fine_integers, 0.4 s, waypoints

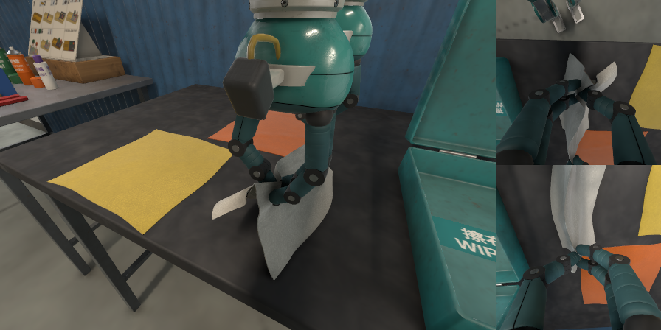R 519 -112 110, 1 0 -100, 47 88 1, 0, tips 0 -6 142, 12 5 144, -12 3 145. L 367 -32 96, 0 -1 -100, 47 88 -1, 0, tips 0 8 142, 12 -3 145, -12 -2 145. Base. Head 0 34. Camera 196 0 240, 82 0 -57, 0 -100 0
51869,-11240,11014,7673,30407,99,0,0,-622,14171,1152,459,14377,-1152,304,14473,36732,-3185,9623,-7600,-30465,88,0,0,815,14167,1151,-341,14455,-1152,-234,14452,0,0,0,-15,6020

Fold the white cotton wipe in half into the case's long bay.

52795,-11735,12684,7646,30340,126,0,0,1448,12929,1152,-1118,13547,-1152,-1698,13361,37477,-3743,11980,-7604,-30463,84,0,0,-1201,13027,1152,1524,13416,-1152,1638,13415,1,5,1,-18,6019
